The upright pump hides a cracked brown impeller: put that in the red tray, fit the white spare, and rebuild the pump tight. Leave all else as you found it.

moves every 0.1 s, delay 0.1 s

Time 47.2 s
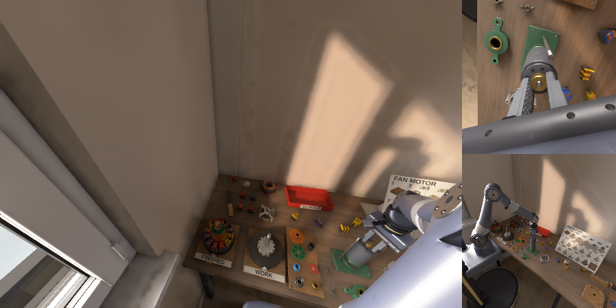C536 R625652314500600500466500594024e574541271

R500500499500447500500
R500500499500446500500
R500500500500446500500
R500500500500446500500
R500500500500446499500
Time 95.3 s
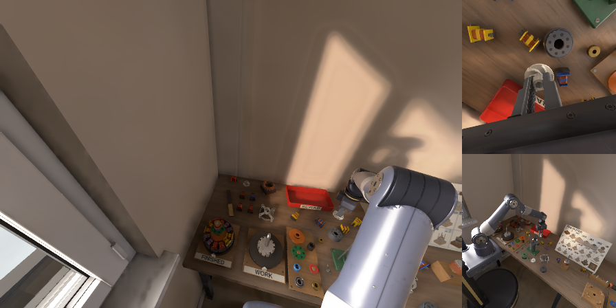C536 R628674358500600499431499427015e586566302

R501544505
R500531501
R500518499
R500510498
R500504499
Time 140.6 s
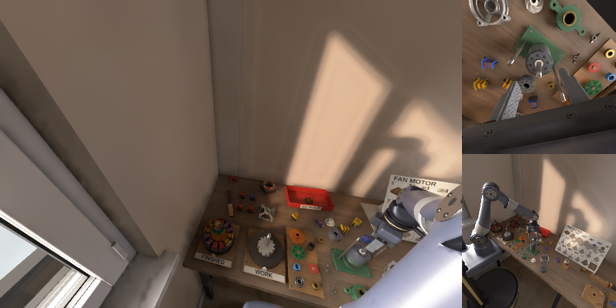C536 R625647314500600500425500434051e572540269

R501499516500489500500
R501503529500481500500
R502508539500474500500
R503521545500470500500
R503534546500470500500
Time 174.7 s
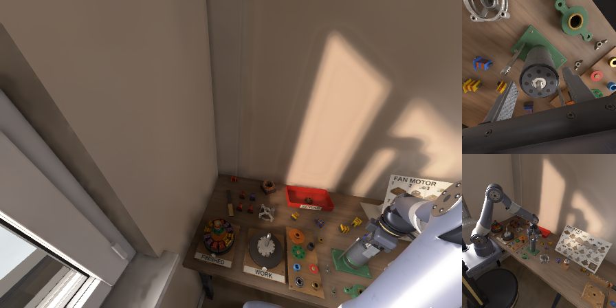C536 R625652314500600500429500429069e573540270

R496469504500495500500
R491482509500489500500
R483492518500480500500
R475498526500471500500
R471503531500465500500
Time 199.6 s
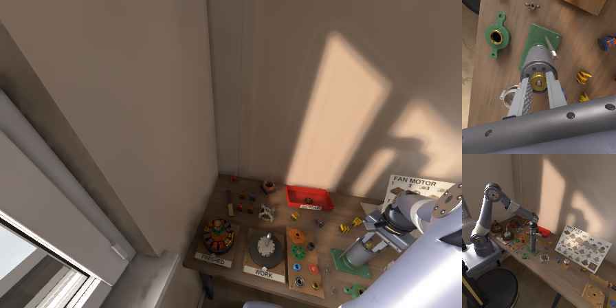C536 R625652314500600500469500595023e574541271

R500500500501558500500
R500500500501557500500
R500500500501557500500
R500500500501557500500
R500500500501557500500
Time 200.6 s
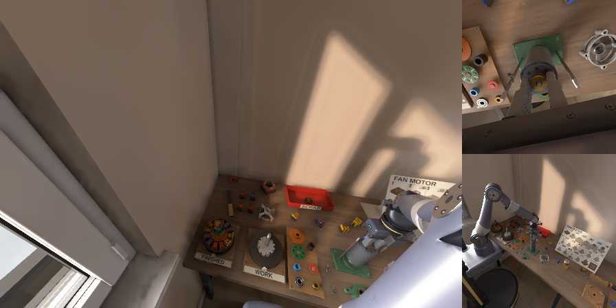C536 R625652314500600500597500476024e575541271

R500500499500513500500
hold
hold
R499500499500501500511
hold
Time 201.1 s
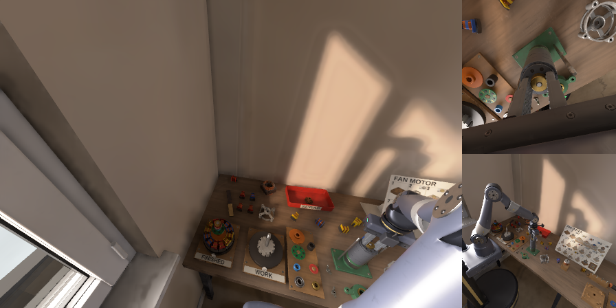C536 R625652314500600500586500448024e575541271

hold
hold
hold
hold
R500491500
R500481500
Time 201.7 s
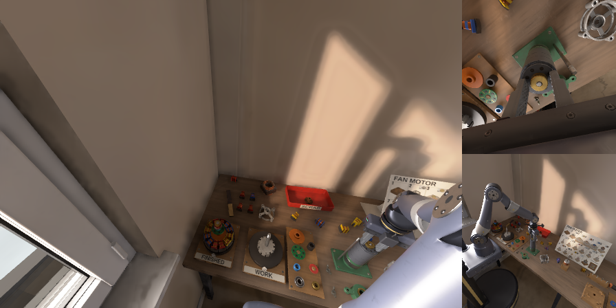C536 R625652314500600500585500448035e575541271

R500474499
R500472499500499500535
R499480498500494500500
R499492497500487500500
R499498495500473500500
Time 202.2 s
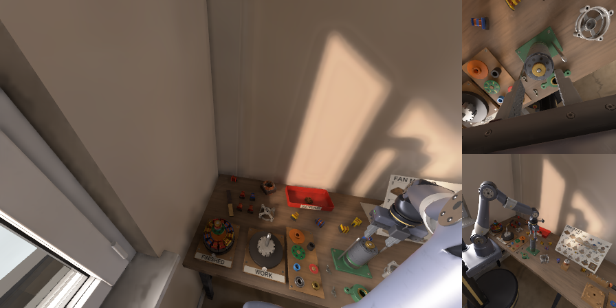C536 R625641314500600500590500456057e570538267

R498500492499461500500
R497500491499452499500
R496500490500447500500
R497499489500446500500
R497499489500445500500
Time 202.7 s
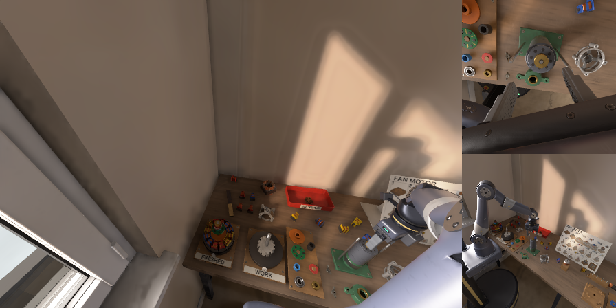C536 R624640309500600500591500542070e567537264

R497500490500445500500
R497500490500445500500
R496500489500445500500
R496500489499445499500
R497500490499445499500
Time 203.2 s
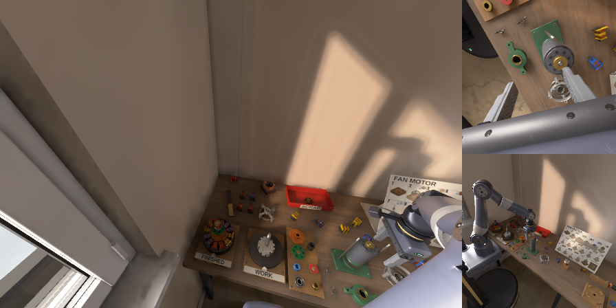C536 R622641304500600500522500598070e565536261

R497500490500445500500
R497505490500445500500
R497512490499445500500
R497527490499445500500
R497542489500445500500
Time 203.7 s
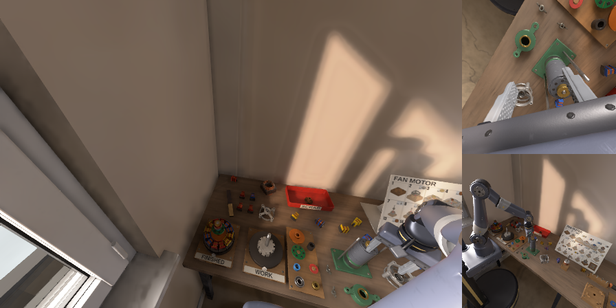C536 R620644299500600500427500569070e564535259

R497551489500445500500
R497554490500445499500
R497552490500445499500
R497547490500445500500
R497533490500445500500
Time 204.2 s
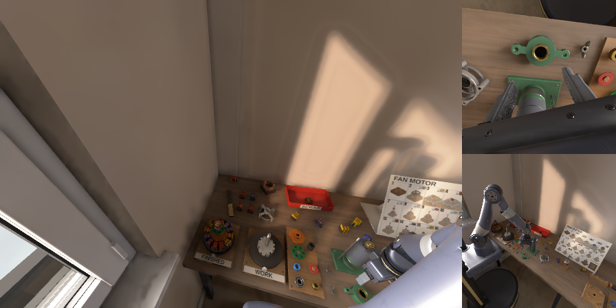C536 R618675293499600500407499463070e582543269

R497518490500445499500
R497507490500449499500
R498501491500455499500
R498499493500467499500
R498499496499479500500
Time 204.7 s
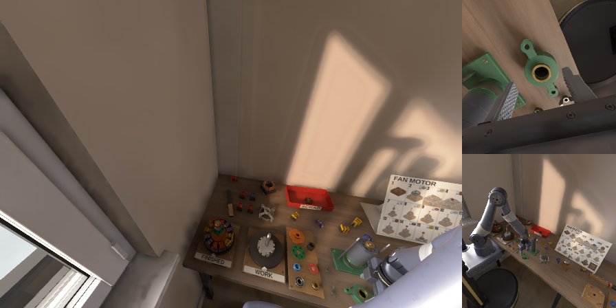C536 R617679288500600500468500405070e584545269

R499499498499490500500
hold
R500500500
hold
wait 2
R500508500500499500500
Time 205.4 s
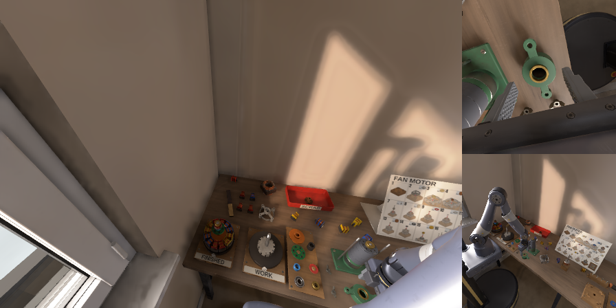C536 R617679288500600500476499403070e584545269

R500516500
R500523500500499500500
R500524499
R500518499
R500509500501500500460
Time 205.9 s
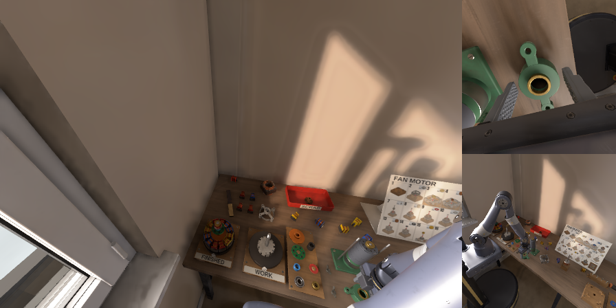C536 R617690287500600499477499403070e593551273

R499503500501500500460
R499501499500500500460
R500500500500500500460
R500500500500500500490
R500500500500500500490
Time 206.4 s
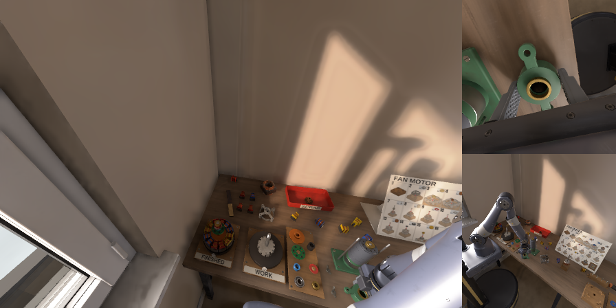C536 R617691288500600500477500403058e593552274

R500500500500500500490
hold
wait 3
R500491499
R500479499
R499463499
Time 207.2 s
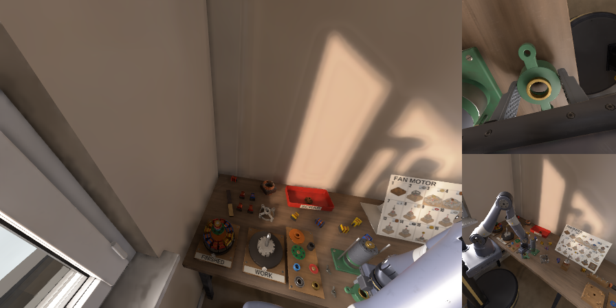C536 R617687287500600500477500403058e590549272

R499449500
R500441502
R502440506
R505441518
R509443532
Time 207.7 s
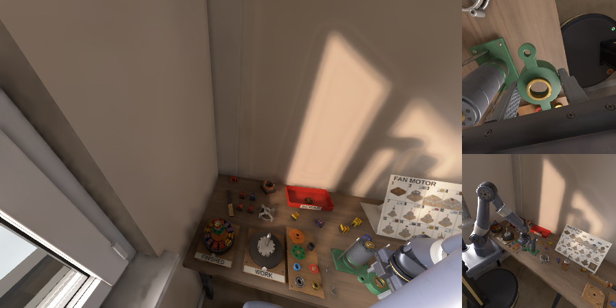C536 R618657291500600500477500403058e569537261

R513448545
R515456551
R512473542
R509489529
R505502515
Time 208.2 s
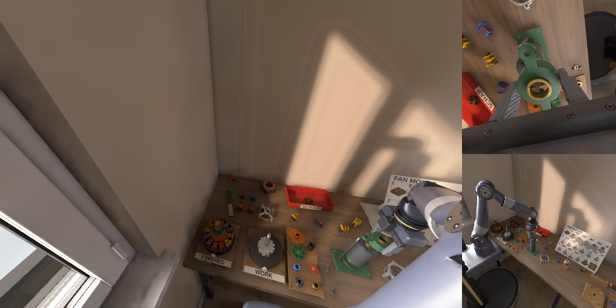C536 R624639313500600500477499403058e569538266

R502509505
R500513500
R500514499
R500509499
hold
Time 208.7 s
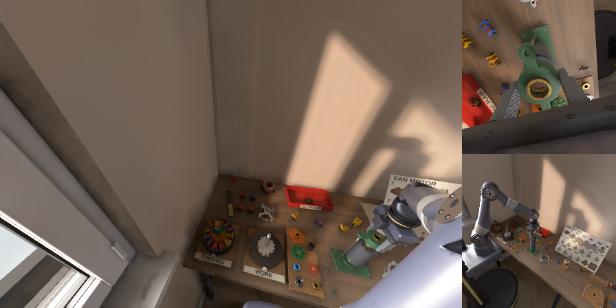C536 R625645314500600500477500403058e571539268

hold
hold
R500502499
R500505499
R499507499
R499506499
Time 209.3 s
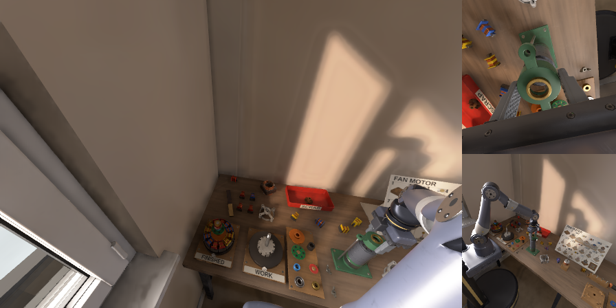C536 R625647314500600500477500403058e572540269

hold
hold
R500499500
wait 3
R500504499
R500509499
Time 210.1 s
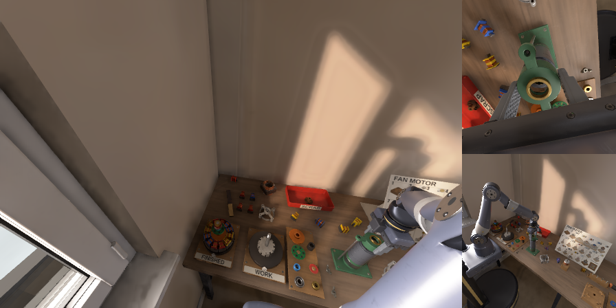C536 R625648314500600500477500403058e573540269

R500510499
R500507500
hold
hold
R499501500500500500512
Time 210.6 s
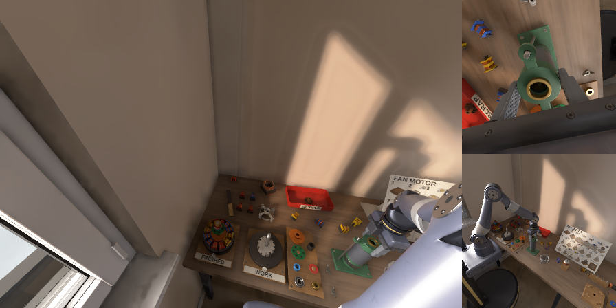C536 R625652314500600500477500403058e575541271

hold
hold
hold
R500499499
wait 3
R500492499
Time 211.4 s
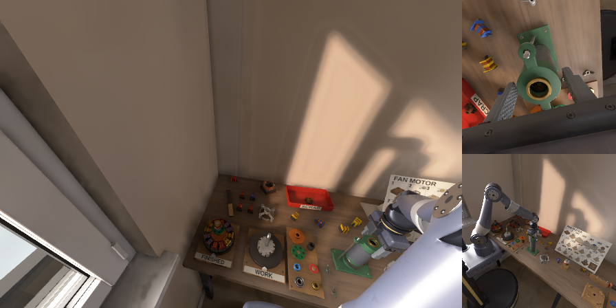C536 R625652314500600500477500403070e575541271

R500483499
R499474499
R497472498500500500473
R493480494
R487491490500501500500
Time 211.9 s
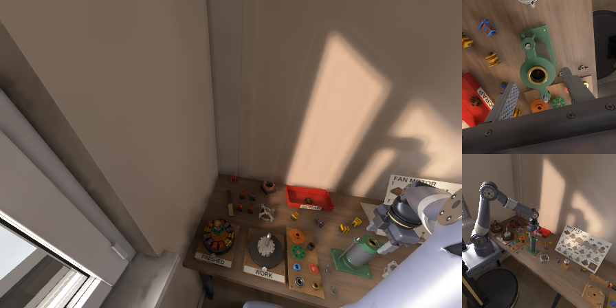C536 R624641313500600500477500403058e569538266

R480498484500502500500
R474500479500502500500
R469504475500502500500
R467511473500503500500
R467526473
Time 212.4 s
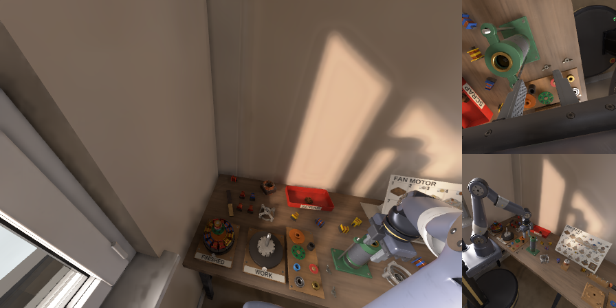C536 R611642303500600500474500403043e560534259

R468540474500502501500
R471549477500502501500
R477552481500502500500
R484553487
R490549492500501500500
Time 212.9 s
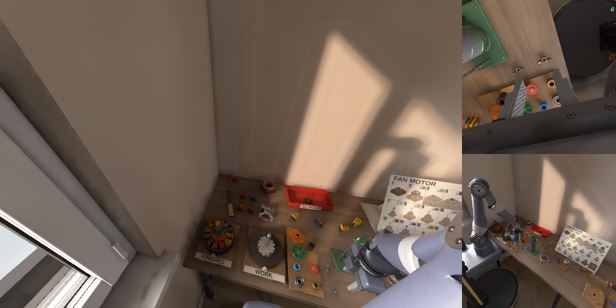C536 R595669291500600500470500405043e565536263

R496537496
R499523498
R500510500
R500503500
hold
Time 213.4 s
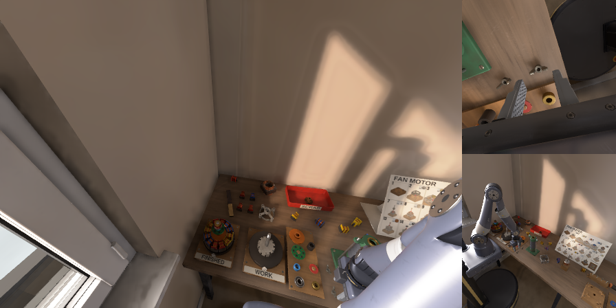C536 R594680290500600500470500405043e574541272

hold
R501507500
R501515500
R500520500
R500521500
R500516500
